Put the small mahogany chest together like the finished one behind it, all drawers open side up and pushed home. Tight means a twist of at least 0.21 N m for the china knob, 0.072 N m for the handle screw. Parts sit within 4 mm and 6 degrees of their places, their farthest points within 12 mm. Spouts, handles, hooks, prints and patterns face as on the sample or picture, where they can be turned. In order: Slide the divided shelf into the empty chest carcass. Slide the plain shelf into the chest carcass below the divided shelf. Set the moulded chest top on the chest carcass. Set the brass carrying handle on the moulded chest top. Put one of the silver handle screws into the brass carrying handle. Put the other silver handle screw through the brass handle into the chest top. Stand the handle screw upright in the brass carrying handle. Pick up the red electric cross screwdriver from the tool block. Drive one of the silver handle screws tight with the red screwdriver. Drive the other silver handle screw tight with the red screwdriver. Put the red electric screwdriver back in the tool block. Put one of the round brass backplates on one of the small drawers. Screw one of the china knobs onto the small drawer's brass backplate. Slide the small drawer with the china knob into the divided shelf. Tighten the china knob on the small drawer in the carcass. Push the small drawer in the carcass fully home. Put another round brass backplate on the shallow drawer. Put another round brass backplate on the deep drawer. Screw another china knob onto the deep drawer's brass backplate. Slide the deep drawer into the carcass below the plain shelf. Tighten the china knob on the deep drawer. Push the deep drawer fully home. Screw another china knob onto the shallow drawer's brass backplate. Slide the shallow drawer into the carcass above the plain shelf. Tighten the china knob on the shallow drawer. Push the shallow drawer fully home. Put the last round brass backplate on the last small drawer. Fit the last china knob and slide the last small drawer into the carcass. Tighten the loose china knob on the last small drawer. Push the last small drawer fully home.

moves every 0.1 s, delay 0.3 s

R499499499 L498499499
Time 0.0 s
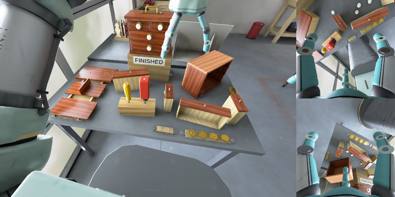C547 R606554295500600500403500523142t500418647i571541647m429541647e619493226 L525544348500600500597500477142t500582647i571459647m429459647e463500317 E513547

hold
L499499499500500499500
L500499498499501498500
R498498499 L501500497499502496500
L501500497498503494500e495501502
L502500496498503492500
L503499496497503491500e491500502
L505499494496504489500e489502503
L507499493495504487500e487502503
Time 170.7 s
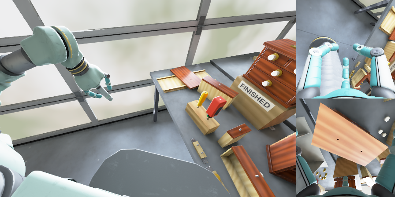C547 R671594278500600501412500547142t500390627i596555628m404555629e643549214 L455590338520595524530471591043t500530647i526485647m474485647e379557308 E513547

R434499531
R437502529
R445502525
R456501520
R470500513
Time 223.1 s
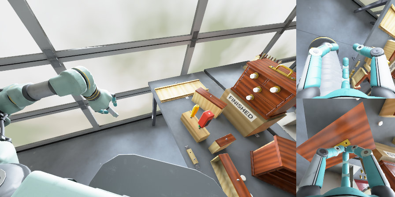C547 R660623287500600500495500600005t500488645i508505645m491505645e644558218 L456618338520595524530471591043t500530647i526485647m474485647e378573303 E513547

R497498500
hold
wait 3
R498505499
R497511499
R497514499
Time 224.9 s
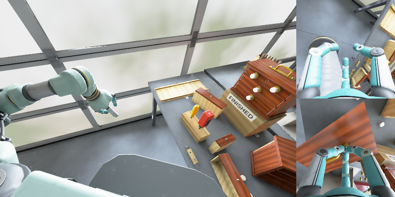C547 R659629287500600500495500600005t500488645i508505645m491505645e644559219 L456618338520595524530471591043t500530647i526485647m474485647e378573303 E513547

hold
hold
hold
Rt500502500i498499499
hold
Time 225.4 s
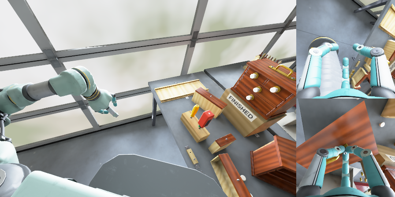C547 R659630288500600500495500600002t500489645i506504644m492505644e644559219 L456618338520595524530471591043t500530647i526485647m474485647e377573303 E513547

hold
Rt500501500i499499500
Rt500500499i501500500m500499500
Rt500498500i502501500m499501500
Rt500497500i502501500m498502500
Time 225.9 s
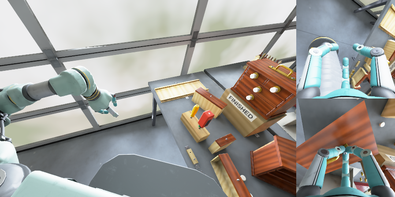C547 R659630288500600500495500600002t500490645i506504645m492505644e644559219 L456618338520595524530471591043t500530647i526485647m474485647e378573303 E513547

Ri502501500
Rt500498500i504502501m498501501
Rt500498501i505503502m497501502
Rt500497501m496502502
Ri503502501
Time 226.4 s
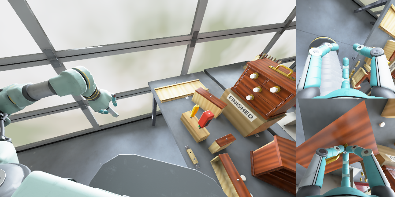C547 R659630287500600500495500600009t500487645i510506645m490506645e644559219 L456618338520595524530471591043t500530647i526485647m474485647e377573303 E513547

hold
R499491499
R499479499
R489470500500499500500
R471470502500497500500
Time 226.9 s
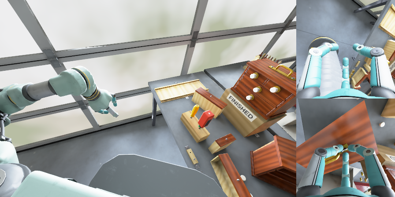C547 R659629287500600500495500600016t500484646i514508646m486508646e644559219 L456618338520595524530471591043t500530647i526485647m474485647e377573303 E513547

R450478505500496500500
R434488508500495500500
R426496509500495500500
R422502509500494500500
R422506508500494500500
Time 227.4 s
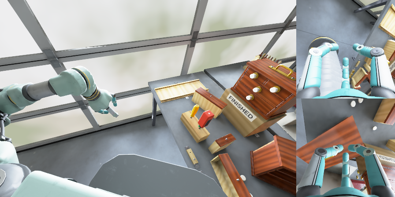C547 R646620289500600500492500600016t500484646i514508646m486508646e644557218 L456618338520595524530471591043t500530647i526485647m474485647e377573303 E513547

R422510508500494500500e498505536
R423514508500494500500
R425518508500495501500
R426524508500495501500
R428530507500495501500
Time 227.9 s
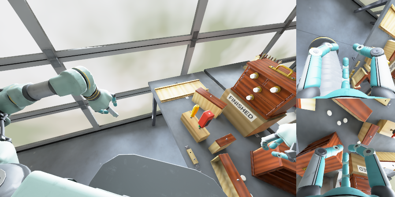C547 R614623293501600500483500599016t500484646i514508646m486508646e644559230 L456618338520595524530471591043t500530647i526485647m474485647e378573303 E513547

R432537507500495500500
R436543506500495500500
R442549506500496500500
R448555505500496501500
R456560504500497501500
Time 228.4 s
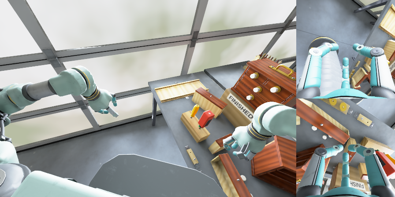C547 R585637297501600500476500597016t500484646i514508646m486508646e638568252 L456618338520595524530471591043t500530647i526485647m474485647e378573303 E513547

R464563503501497501500
R473559501501497500500
R481550501
R489535500
hold
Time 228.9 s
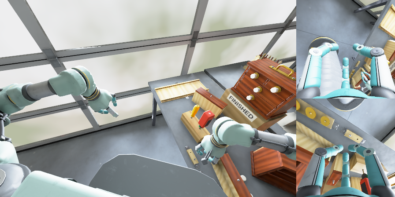C547 R566662299500600500471501596016t500484646i514508646m486508646e626587266 L456618337520595524530471591043t500530647i526485647m474485647e378573302 E513547

R499506499
hold
hold
hold
hold
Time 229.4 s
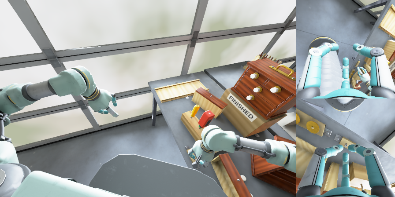C547 R563671299501600500470500595016t500484646i514508646m486508646e622593266 L456618337520595524530471591043t500530647i526485647m474485647e378573303 E513547

hold
R501499499
hold
hold
R501499499
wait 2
R500506500
R500513501
R500518500
R500517499
R500513499
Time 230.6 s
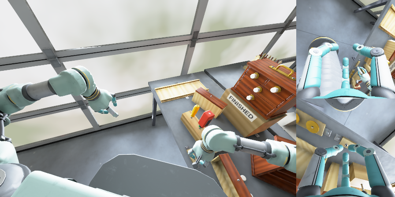C547 R564673300501600500470500595016t500484646i514508646m486508646e622594266 L456618337520595524530471591043t500530647i526485647m474485647e378573303 E513547

R500510499
hold
hold
hold
Rt500504500i497498500m503498500
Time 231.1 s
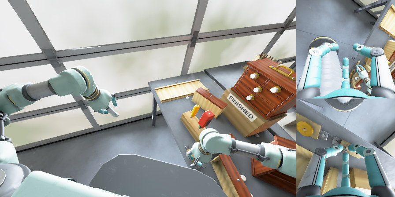C547 R564678300501600500470500595016t500484646i514508646m486508646e621597265 L456618337520595524530471591043t500530647i526485647m474485647e378573303 E513547

R501499498
Rt500504500i496498500m504498500
Rt500502499i498499499m502499499
Rt500504498i494497497m506497497
Rt500504498m506497497
Ri495497498m505497498
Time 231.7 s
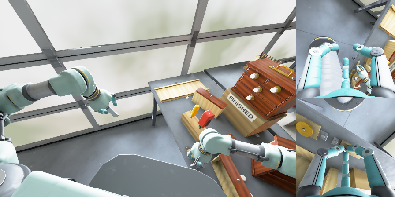C547 R564678299501600500470500595008t500488646i510506646m489506646e621597265 L456618338520595524530471591043t500530647i526485647m474485647e378573303 E513547

hold
hold
R500492499
R500484499i496497498
R500475499
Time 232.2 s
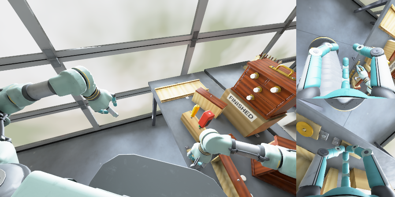C547 R564678299501600500470500595005t500489646i509505646m491505646e621597265 L456618337520595524530471591043t500530647i526485647m474485647e378573303 E513547

R502469499
R509461502500499500500
R518453505500498500500
R531445508500496500500
R542440509500494500500
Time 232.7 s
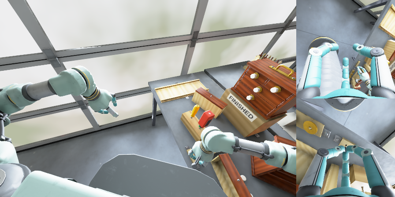C547 R564671299501600500470500595005t500489646i509505646m491505646e623592266 L456618337520595524530471591043t500530647i526485647m474485647e378573302 E513547

R551438509500493500500
R556439508500492500500
R560443505499491501500
R564446503499490500500
R567450500499489500500
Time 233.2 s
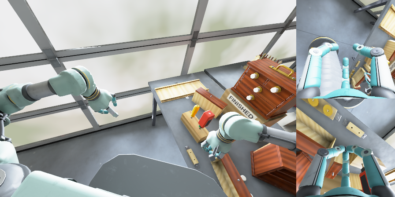C547 R579648303501600501463500593005t500489646i509505646m491505646e634573258 L456618337520595524530471591043t500530647i526485647m474485647e378573302 E513547

R569454498500489500500
R571458495500488500500
R573462493500488500500
R575466490500487500500
R576470488500486500500
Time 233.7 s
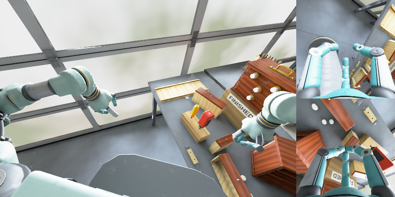C547 R609625304500600500449500586005t500489646i509505646m491505646e642561241 L456618338520595524530471591043t500530647i526485647m474485647e378573303 E513547

R577474485500485500500m503497498
R577478483500485499500
R578483479500485499500
R578489476500484499500
R576497471500483499500
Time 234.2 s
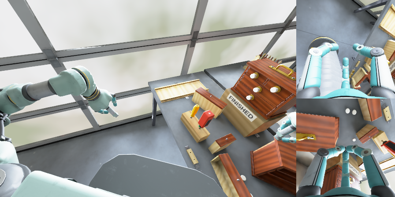C547 R641612299499600500433499574005t500489646i509505646m491505646e644557229 L456618338520595524530471591043t500530647i526485647m474485647e378573303 E513547

R573505467500482499500
R564517461500483499500
R553527458500484499500
R534532461500487499500
R518530468501490499500
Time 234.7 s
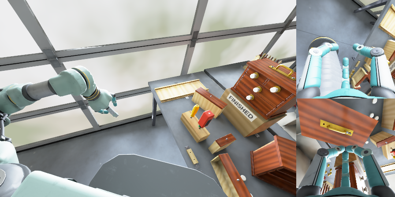C547 R670611289499600500419499558005t500489646i509505646m491505646e644557223 L456618338520595524530471591043t500530647i526485647m474485647e377573303 E513547

R506519480
R501509490500497499500
hold
hold
R498498500500500500500
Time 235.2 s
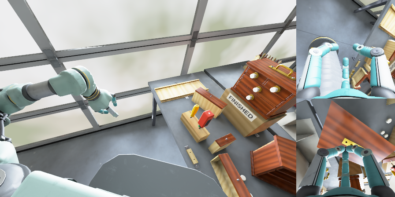C547 R682623276499600500411499545005t500489646i509505646m491505646e644559217 L456618338520595524530471591043t500530647i526485647m474485647e377573303 E513547

R498498499
hold
hold
hold
hold
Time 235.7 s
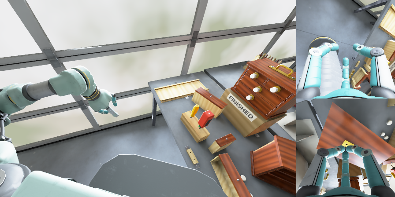C547 R682623276500600500410500544005t500489646i509505646m491505646e644559217 L456618338520595524530471591043t500530647i526485647m474485647e377573303 E513547

R497498499
hold
hold
hold
hold
R497504500
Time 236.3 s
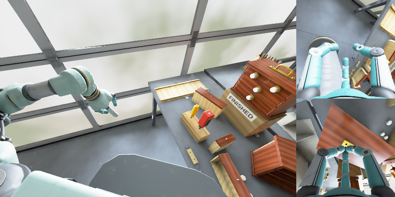C547 R682623276499600500410500544005t500489646i509505646m491505646e644559216 L456618338520595524530471591043t500530647i526485647m474485647e377573303 E513547

R496510500
R496512500
R498510500
R499506499
R499504499
hold
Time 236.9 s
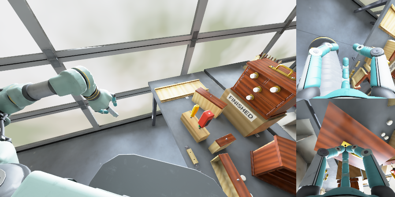C547 R681627276499600500410500544005t500489646i509505646m491505646e644559217 L456618338520595524530471591043t500530647i526485647m474485647e377573303 E513547

hold
hold
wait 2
R498501499
R498502499
R498502499
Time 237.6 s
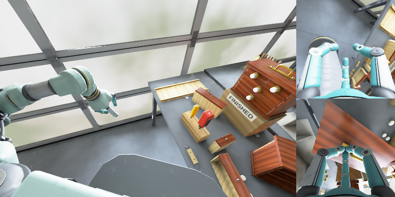C547 R681629276499600500410500544005t500489646i509505646m491505646e644560217 L456618338520595524530471591043t500530647i526485647m474485647e377573303 E513547

R499501499
hold
hold
Rm504499498
hold
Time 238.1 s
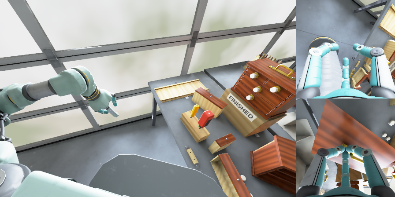C547 R681630276499600500410500544005t500489646i509505646m491505646e644560217 L456618338520595524530471591043t500530647i526485647m474485647e377573303 E513547

Rt500502500i498498499m502499499
Rt500499500i499500500m500499500
Rt500498500i501501500m498500500
Rt500497500i502502500m497501500
Rt500497500i504502500m496502500
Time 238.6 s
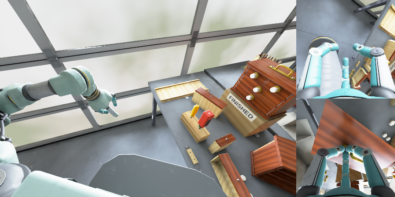C547 R681630276499600500410500544006t500489646i509505646m491505646e644560217 L456618338520595524530471591043t500530647i526485647m474485647e377573303 E513547

Rt500497500i505502500m496503500
Rt500497500i504502500
Rm498502500
Rt500498501i502501501m498501501
hold
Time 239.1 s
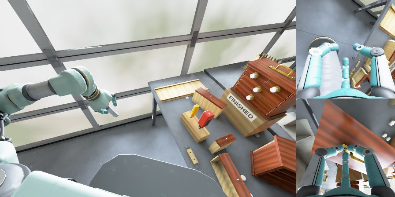C547 R681630276499600500410500544015t500484646i513507646m486507646e644560217 L456618338520595524530471591043t500530647i526485647m474485647e377573303 E513547

Rt500499500
Ri500501500
R499491499
R499478499
R495468501501506502500
R489468504503517505500
R481476508503529509500
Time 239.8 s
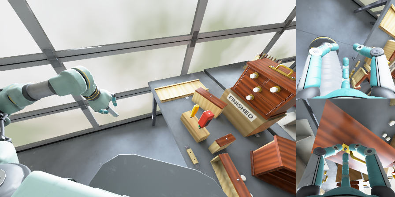C547 R681628276499600500410500544020t500482646i516509647m484509647e644560217 L456618338520595524530471591043t500530647i526485647m474485647e377573303 E513547

R476486511504539513500
R472495513503544515500
R471500514502546517500
R470503514500546518500
R471504513498545520500
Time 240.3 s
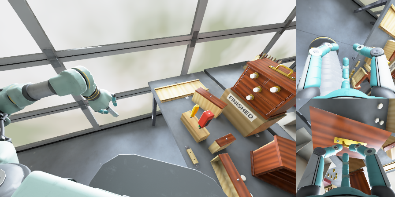C547 R674619280488599507436487575021t500482646i516509647m484509647e644558215 L456618338520595524530471591043t500530647i526485647m474485647e378573303 E513547

R474506511497540518500
R480509509497532515500
R486513506498521510500
R493517502
R496516500
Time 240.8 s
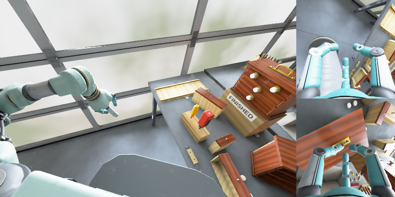C547 R662622286470594518499480598021t500482646i516509647m484509647e644559215 L456618338520595524530471591043t500530647i526485647m474485647e378573303 E513547

hold
R499503499500500500500
hold
hold
hold
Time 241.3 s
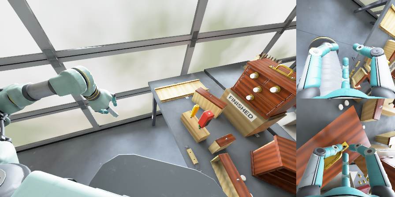C547 R661627287468593520505481598021t500482646i516509647m484509647e644560215 L456618338520595524530471591043t500530647i526485647m474485647e377573303 E513547

R499501499
R499504499500501500500
R499507499
R499507499500502500500
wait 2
R498499499
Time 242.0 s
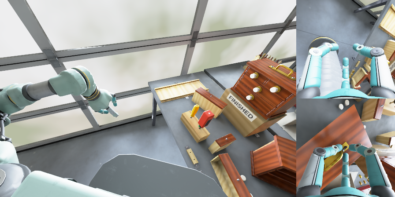C547 R661630286468593520506481598021t500482646i516509647m484509647e644561215 L456618338520595524530471591043t500530647i526485647m474485647e377573303 E513547

hold
Rm500501500
hold
Rt500499501
hold
R499499500t500504501i496497500m504497500
hold
R499500500t500505500i496497500m504497500
Rt500506500i495497500m500499500
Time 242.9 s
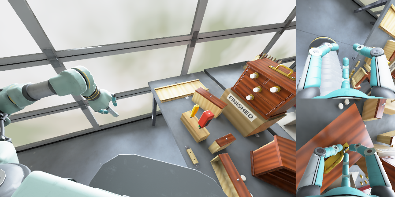C547 R661630286468593520507481598019t500483647i515509647m485509647e644561215 L456618338520595524530471591043t500530647i526485647m474485647e378573303 E513547

Rt500501499i495497500m500499499
Rt500500499i495497500
Ri495497499
Rt500503499i498499498m503497498
Rt500506498i494497496m507495497
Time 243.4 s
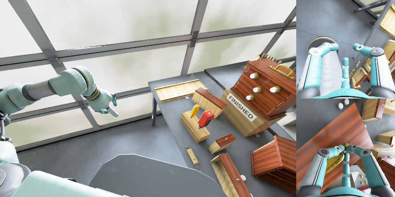C547 R661630287468593520507481598010t500487647i508505647m486510647e644561216 L456618338520595524530471591043t500530647i526485647m474485647e378573303 E513547

Rt500507497i494497496m509494496
Rt500508497i494497497m509493495
hold
Ri497498498
hold
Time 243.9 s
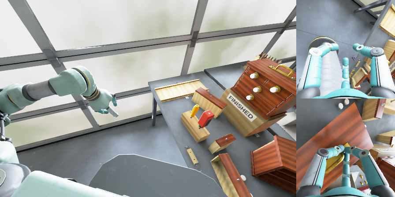C547 R661630287468593520507481598005t500487647i502502644m487510647e644561216 L456618338520595524530471591043t500530647i526485647m474485647e378573303 E513547

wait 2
R498498500
R498496500
R496494501
R494492502
R492492503
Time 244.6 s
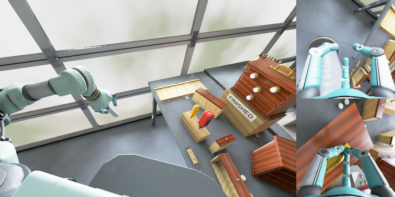C547 R661630287468593520507481598005t500488647i501501643m487510647e644561216 L456618338520595524530471591043t500530647i526485647m474485647e378573303 E513547

R490492504
hold
R494495502
Ri498498499m506495497
Rt500502501i503501504m500499502
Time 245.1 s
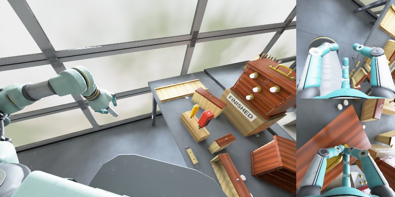C547 R658628288468593520507481598000t500490646i501501643m490507645e643560215 L456618338520595524530471591043t500530647i526485647m474485647e377573303 E513547

Rt500504501i502501504m501498502
Rt500505500m503498501
Rt500506499m505497500
Rm506496499
Rt500506497i498497498m505497497
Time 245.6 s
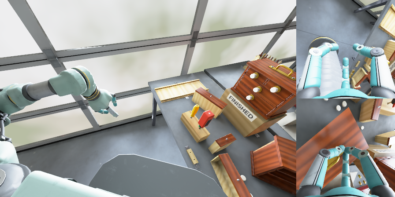C547 R658628288468593520507481598001t500491648i503503646m490506648e644560215 L456618338520595524530471591043t500530647i526485647m474485647e377573303 E513547

Rt500507496i496496497m507496496
hold
R499498499t500507497
R499493499499501499500
R499488499498503498500i496497498
R500485500496507495500t500506497
R500487500494511493500
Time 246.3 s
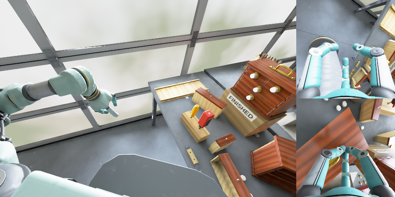C547 R658627288468593520507481598000t500492648i503504646m491505648e644560215 L456618338520595524530471591043t500530647i526485647m474485647e377573303 E513547

R500490500492515491500m506497496
R500493500491516491500
R501494501489519489500t500505497
R502494501487522487500i497497498
R502494502487522487500
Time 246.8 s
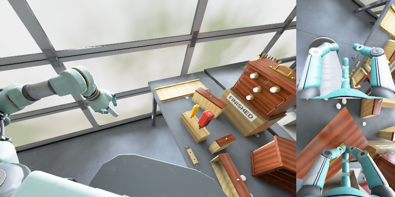C547 R659623288478596516519488597000t500493648i503504647m491504648e644558214 L456618338520595524530471591043t500530647i526485647m474485647e378573303 E513547

R501495501488520488500t500505497i497498497m505497497
R500496500492513492500
Ri497498498
R500498499
hold
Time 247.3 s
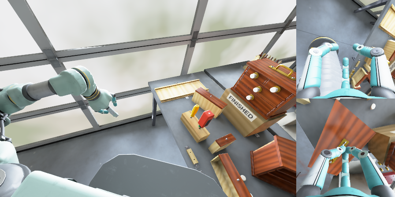C547 R660622288498600502545499589000t500492647i503504646m491504647e644559219 L456618338520595524530471591043t500530647i526485647m474485647e378573303 E513547

R499499499500501500500t500504497
R499499499
hold
Rt500504498i497498498
Rm504498497
